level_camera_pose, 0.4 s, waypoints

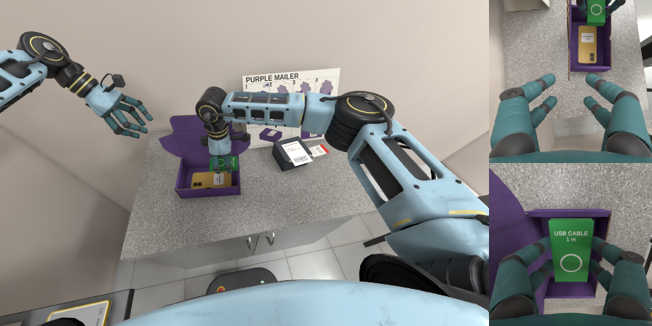R -72 446 345, 1 100 -1, 7 -1 -100, 46, tips 19 -30 131, 19 32 131, -19 32 131, -19 -31 131. L -316 328 397, 50 87 4, 8 0 -100, 39, tips 19 28 131, 19 -28 131, -19 -28 131, -19 28 131. Base. Camera 565, 0 79 61, 100 0 0
R482612336501600499507499400046t500500500i500500500m500500500r500500500 L421582349550587504508500400039t500500500i500500500m500500500r500500500 B500500500

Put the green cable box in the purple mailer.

R467613336500600500508500400031t500510498i500484497m500485497r500515497 L421582349550587504509499400039i500500501r500500501
